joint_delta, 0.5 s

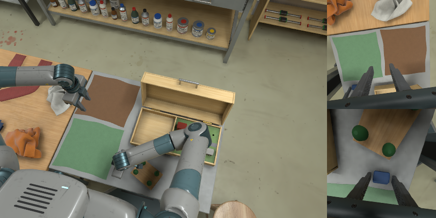R joints 62 9 -117 124 -138 73 39, 279 64 19, 1 21 -98, -100 4 0, 63. L joints 91 56 -98 125 -94 84 -20, 494 275 254, 0 0 -100, 100 1 0, 49. Torso joints 838. Base. Camera 137 -209 1265, 39 10 -92, 26 -97 0

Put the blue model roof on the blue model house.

R501499496497499495501496 L499500500500499500500500 B500500500
